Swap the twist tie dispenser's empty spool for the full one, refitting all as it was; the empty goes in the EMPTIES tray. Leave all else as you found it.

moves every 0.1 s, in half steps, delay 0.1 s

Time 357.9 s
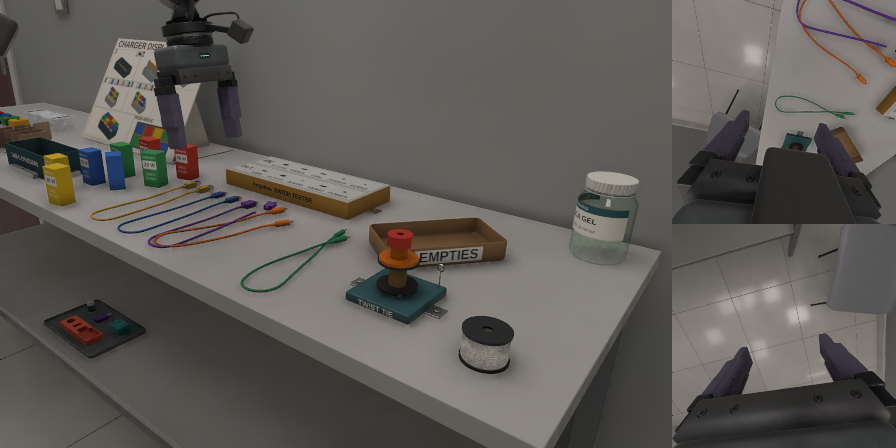C522 R435547321511599503573494432094e346517339 L452551444512599489559501581094e441434509

hold
B503502503
B510506512
B519512524
B528518536
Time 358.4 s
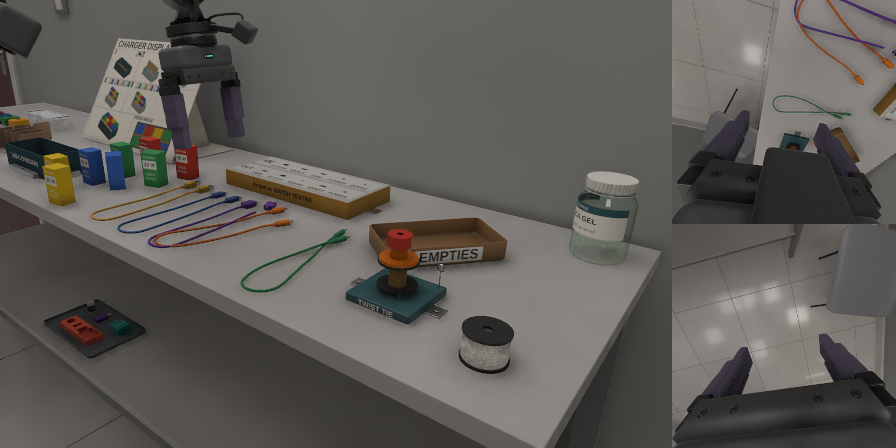C522 R439547322511599503575494434094e349517339 L454551446513599490557501582094e441434510

B536523547
B543528556
B549532563
B552535567
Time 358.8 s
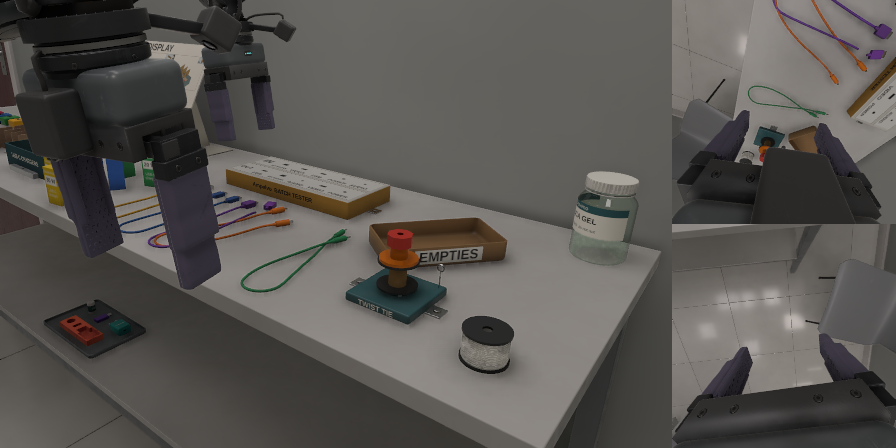C522 R471547337510599505584494446094e375517339 L466551461514599492544501590094e444434522

B553537570
B554537571
B552536569
B549533564
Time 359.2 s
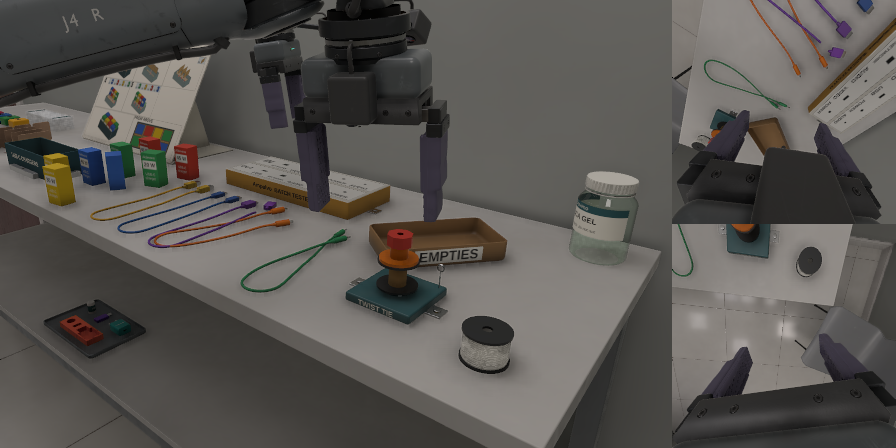C522 R512547366509599507593494465094e417517348 L480551487516599495523501597094e445434540

B545530559
B540526551
B532521542
B524516532
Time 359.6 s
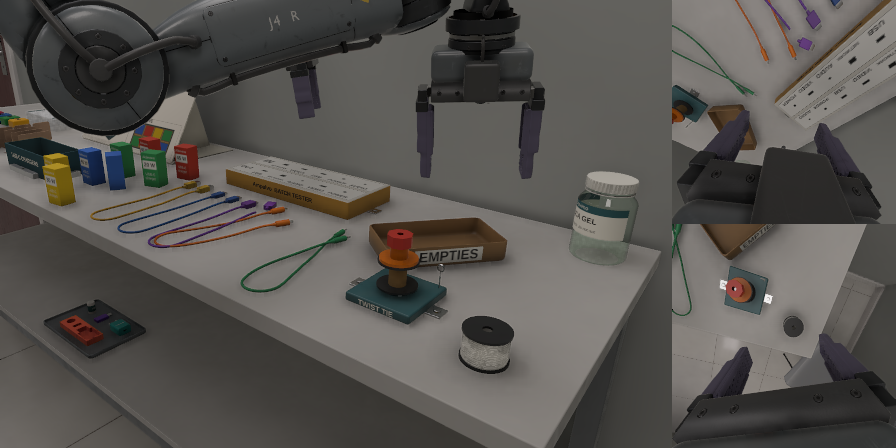C522 R539547395508599508598494482094e451517361 L487551508516599498506501600094e443434556

B515510520
hold
hold
hold
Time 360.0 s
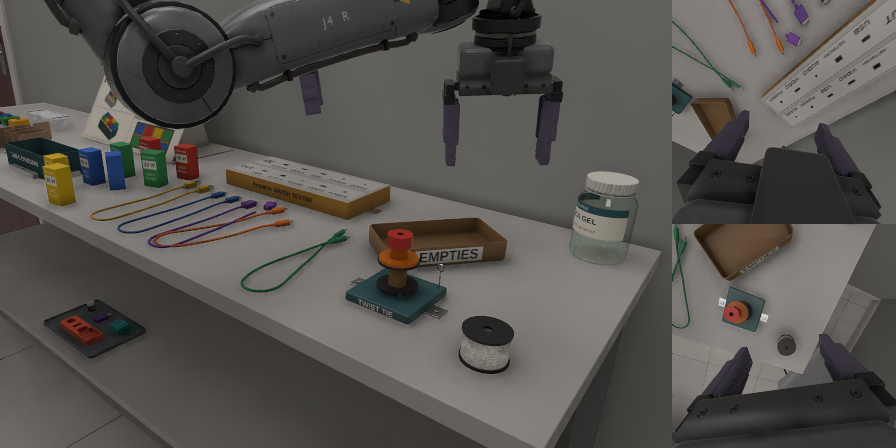C522 R545547405507599509599494487094e462517368 L488551515516599499501501600094e441434562

hold
hold
hold
R494504499499496496460 L506500485498498500460
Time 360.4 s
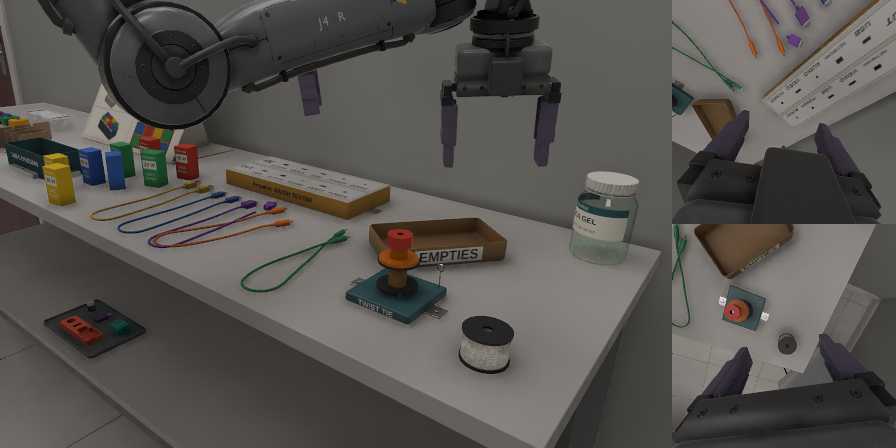C522 R545547404508599509599494486094e461517368 L488551515516599499501501600094e441434562

R486508498499492492460 L513502468498496500460
R473514496497484484460 L523506440496492503460
R465518497498478478500 L529506416495486505460
R459522494498476476500 L533508404495484507472
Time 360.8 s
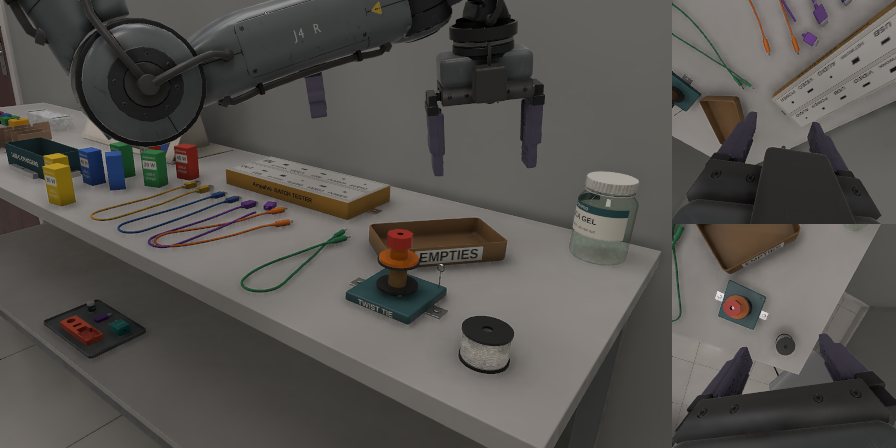C522 R541549404516598509599485496094e456520365 L492552505515599497497504600067e443444562

R457520497496476476460 L535508405495484507500
R465516497497478480473 L532506420497486507500e567608449
R471512499499482484500 L524506437501490506500e574560454
R476510500500486486500 L522504446503492506500e580520459
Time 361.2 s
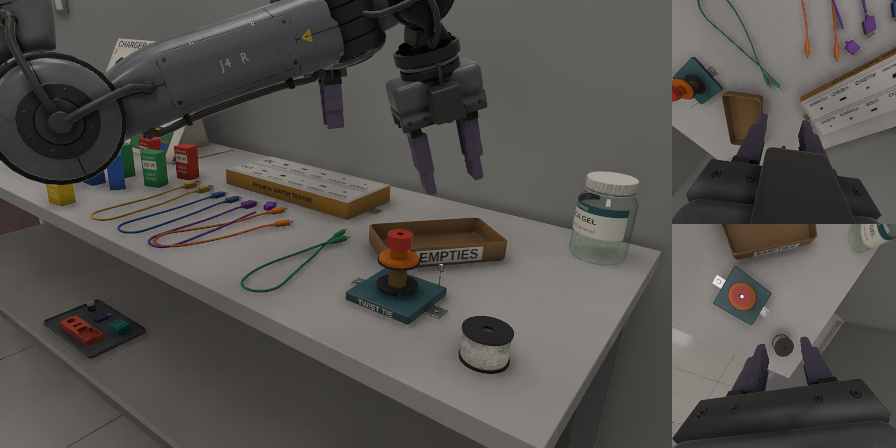C522 R532553403530595511594469513046e442526358 L498553486511599495485506599046e455474554

R476512500498486486500 L519504444501490506500e588494457
R475514498498484486500 L521506442503488508500e598484452
R471514499500484486500 L523506440503488508500e596482444
R469514499499482484500 L526506433505486507500e596482432
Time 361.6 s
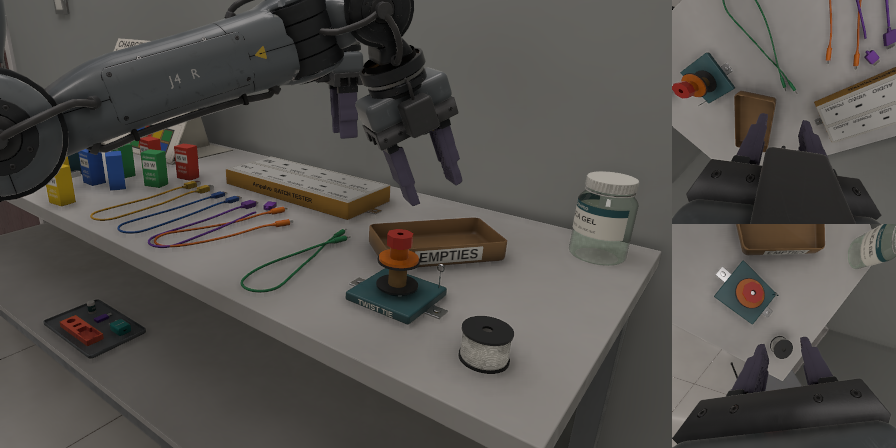C522 R527555403539591514588459524046e431528354 L503554474506600498477503597046e474475544

R464516500497478478500 L528508421506482509500e603482409
R459518496496476476500 L532508408506480509500e601478395
R455520495498476476500 L533508402505480507500e591472386
R453520499498474474500 L533506402505482505500e578464390
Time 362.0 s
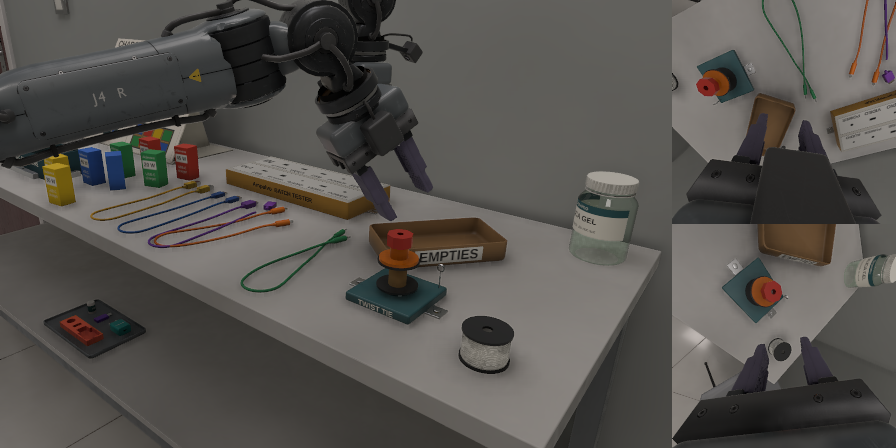C522 R519559402550584519575446539046e416529349 L510556455499600503464497593046e496471526

R455518499498474474500 L535506401500482502500e562460395
R455518499498474474500 L535504401498482498500e543474404
R454518501498474474500 L533502404495484497500
R451520500498474476500e457474436 L528502412493488497500
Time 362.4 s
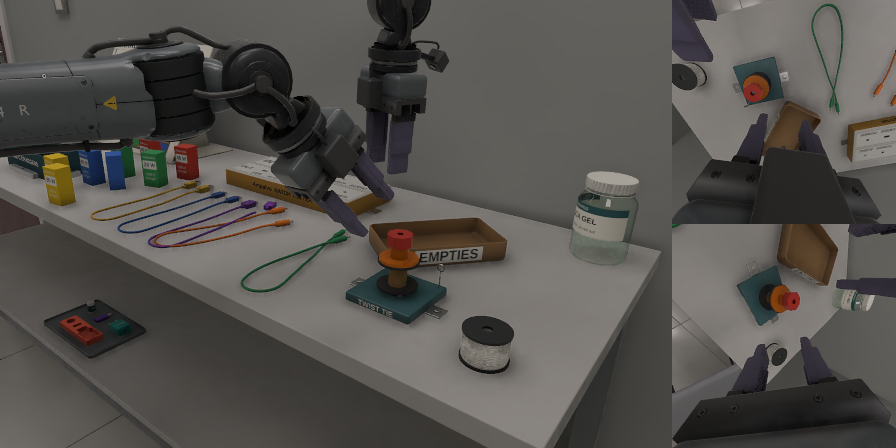C522 R508563402561574529554434553046e399525341 L517557434498600503452497587046e510464502

R454518501498474476500e468474436 L521502440495492497500
R456518501498474476500 L513500466498506498500
R454518501498476476500 L506500485498538500500
R460516500497478478500 L501500496500570500500
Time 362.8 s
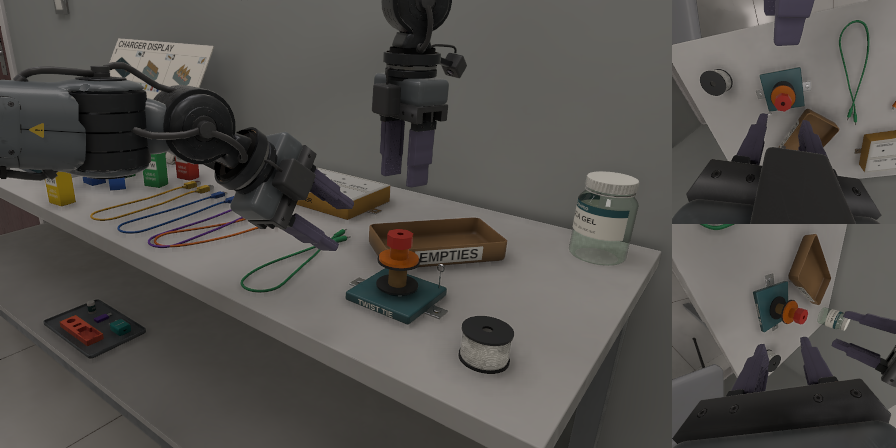C522 R498567402567562540530428562046e390519328 L521558422499600500453499588046e512465490

R470510501497484484500 L500500502500592498500
R484506499492486487500 L500500502498604500500e507470495
R494504501476476479500 L500500502500610500500
R500500500457464470500 L502498500500610500500
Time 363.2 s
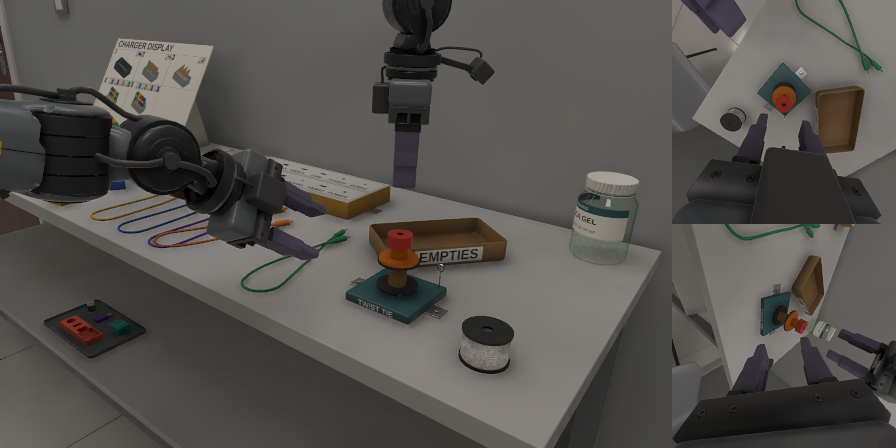C522 R492569402569556546511429570046e387514321 L521558422500600500523500597046e513460489

R502500498439452459500 L500500498500610500500
R500500500430442453500 L500500500500608500500
R500500500425438449500 L500500500500610500500
R500500500425440449500 L500498500498610500500
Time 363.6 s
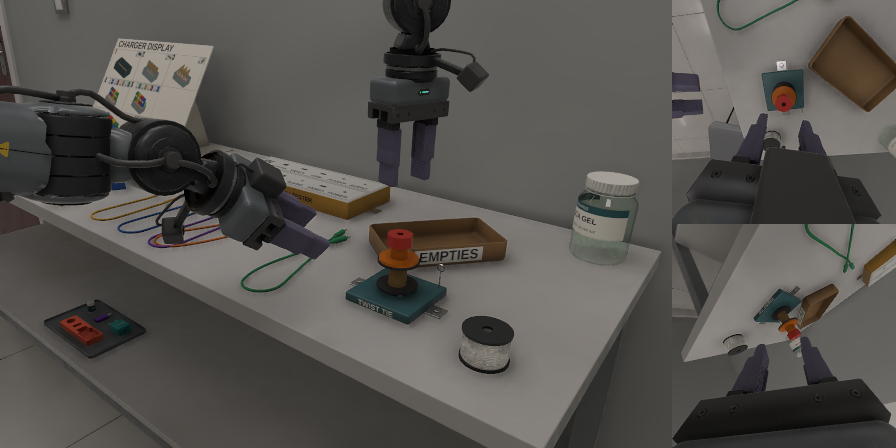C522 R492569402569556547462472588046e393514315 L521558422500600501587499549046e515455486

R500500500425440449500 L498500500500610500500e504466485
R500500500425440449500 L500500500500608500500
R500500500425438449500 L502498498500610500500
R500502502425438449500 L500500502500604500500
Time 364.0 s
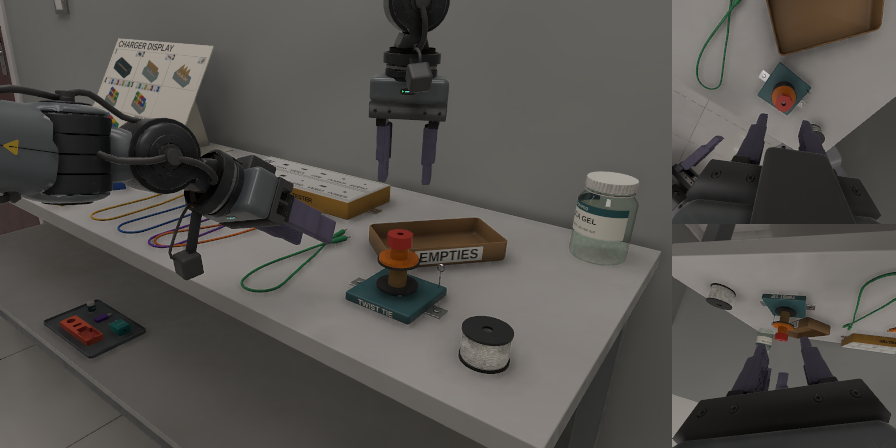C522 R492569402569556546429539558046e400512310 L522558422500600500595500468046e515448483

R500500500425440449500 L500500500500590502500
R500500500425440449500 L500500500500568500500
R500500500425440449500 L500500500500534500500
R500500500425438449500
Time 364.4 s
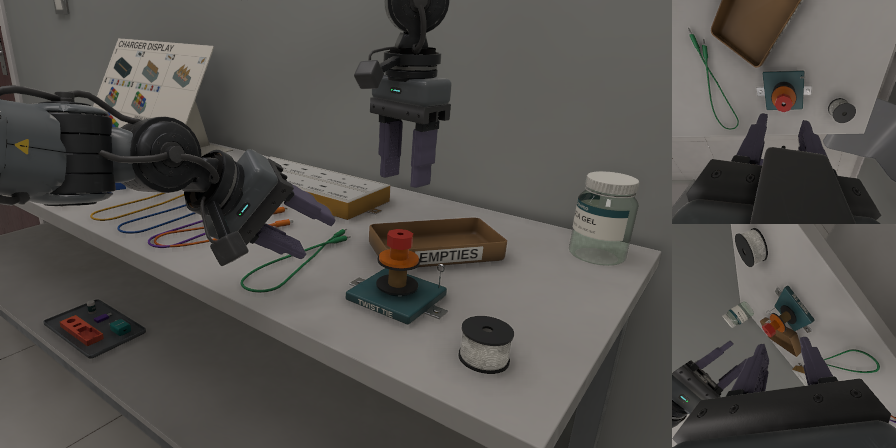C522 R493569402569556547442581490046e407511306 L521558422500600500560500420046e516442480

R500500500425438449500 L500500500500500500500
R500500500425440449500 L500500500
R500500500425440449500
R500500500425438449500
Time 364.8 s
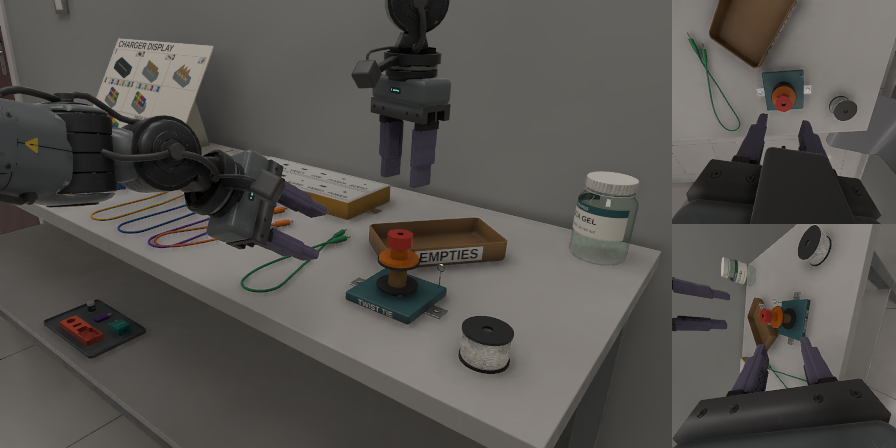C522 R492569402569556546492569428046e414510303 L521558422500600500559500419046e516442480

R500500500425438449500
R500500500430444453500
R500500500443452461500
R500500500459466472500
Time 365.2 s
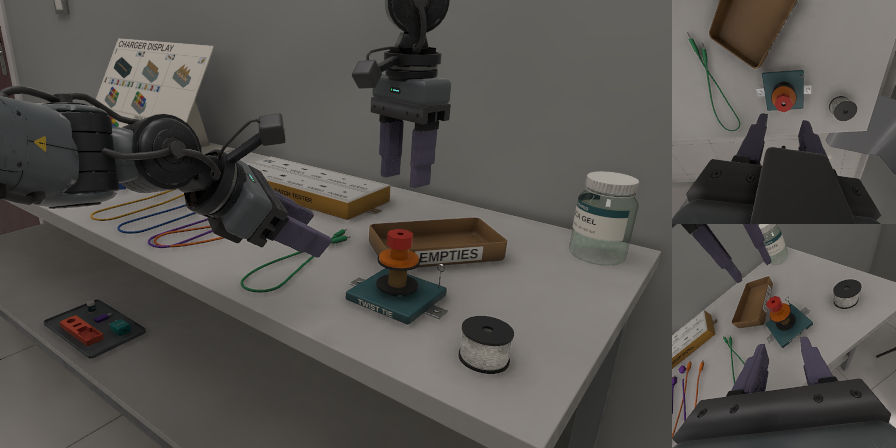C522 R492569402569556546546516412046e420509301 L521558422500600500559500420046e516442480

R500500500479482485500
hold
R500500500500500500500
hold
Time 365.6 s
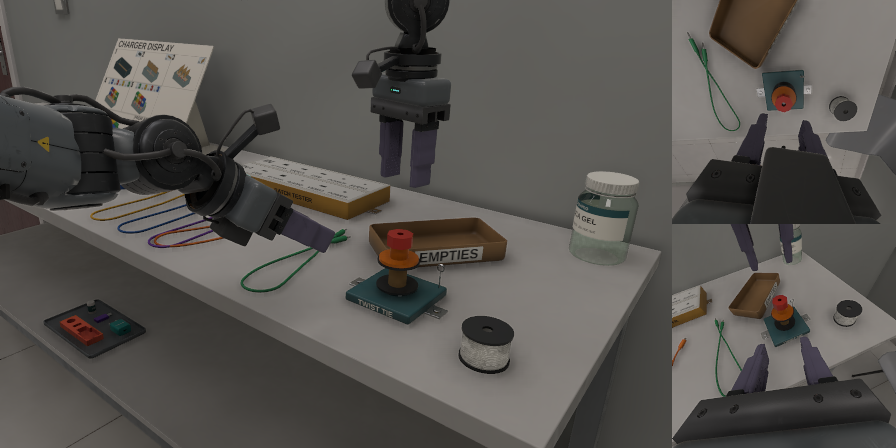C522 R493569402569556547557500417046e422508300 L521558422500600500560500420046e516442480

L500506500500502500504
L500520500500506500500
L498540500500510500500
L498566500500516500500
L498578498500518500500
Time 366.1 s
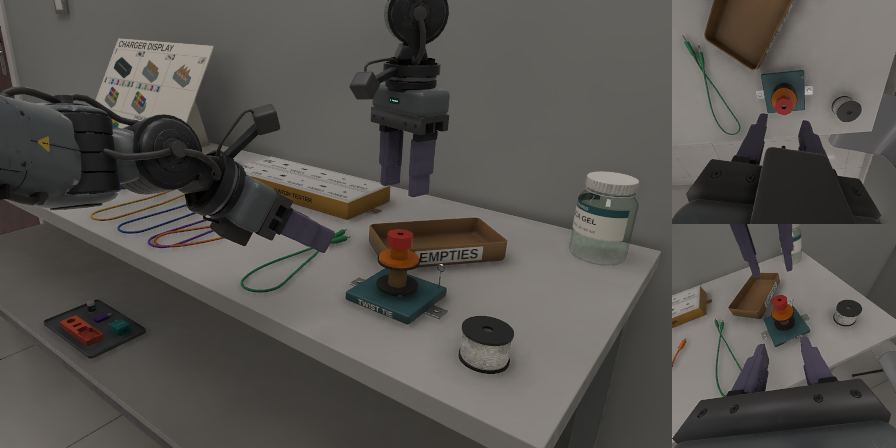C522 R493569402569556547556500417046e422508300 L521562422500600500556500417050e516445478

L498574498500512500500
L500558500500506500500
L502540500
L502524500
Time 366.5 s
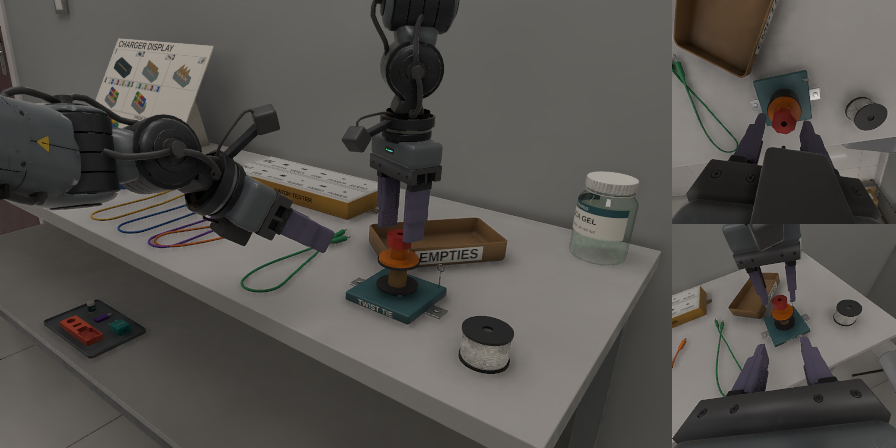C522 R492569402569556547556500417046e422508300 L521578422500600500548501412050e515455474

L500510500
hold
L500500500500500500460
L500500500500500500460
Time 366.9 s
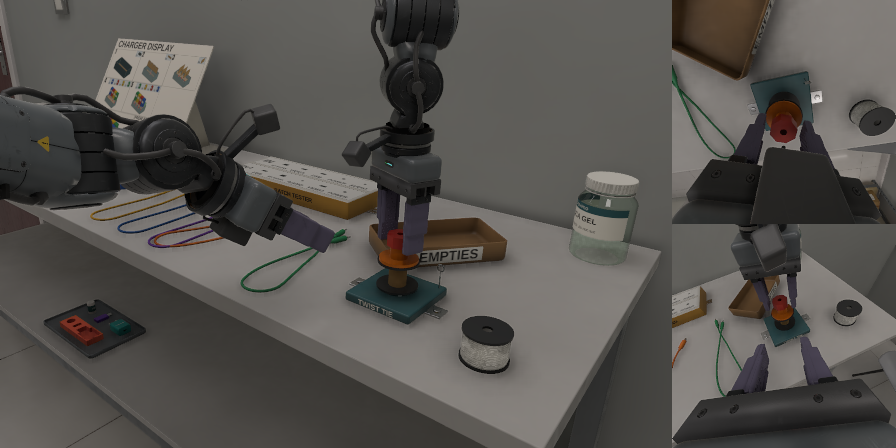C522 R493569402569556547556500417046e422508300 L521581422500600500548501412050e514458473

L500500500500500500460
hold
L500498500500500500461
hold
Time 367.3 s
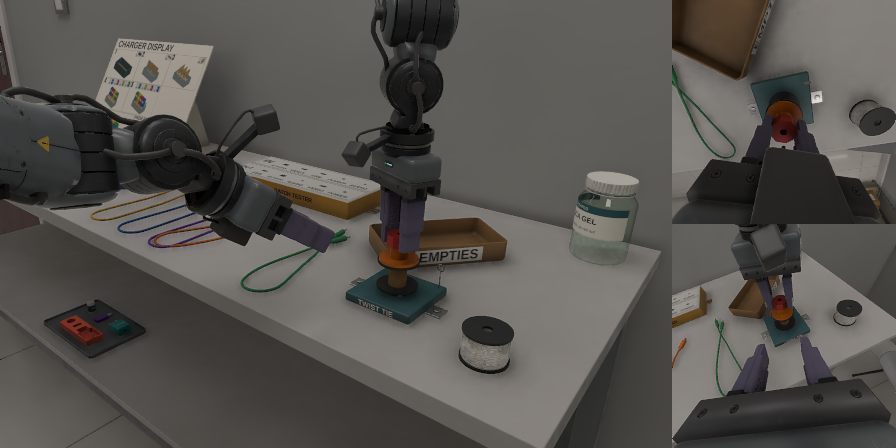C522 R492569402569556547556500417046e422508300 L521581422500600500548501412033e514458473

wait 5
L500498500500466500500
L500498500500430500500e496528527
L500498500500408500500e492544538
L500498500500398500500
